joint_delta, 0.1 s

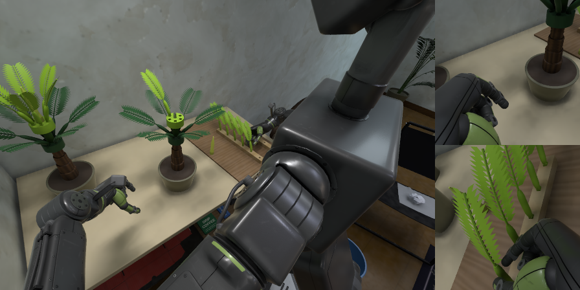R joints -12 51 1 73 117 -73 -7, 322 -360 72, -27 90 -35, 91 11 -41, 7, tips 15 31 124, 15 63 126, 6 44 74, -10 40 66, -22 39 59. L joints 21 75 -34 111 105 -47 -4, 395 252 208, -23 -44 -87, -88 47 -1, 40, tips 15 -9 124, 15 -85 125, 7 -43 74, -10 -40 66, -21 -39 59. Torso joints 448. Base. Camera 28 416 745, 40 -64 -66, -80 -60 9

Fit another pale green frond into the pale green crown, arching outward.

R500500500500500500500493t500504500i501494500m500500500r500500500l501500501 L500500500500500500500501t500501500i500500500m500500500r500500500l500500500 B500500500
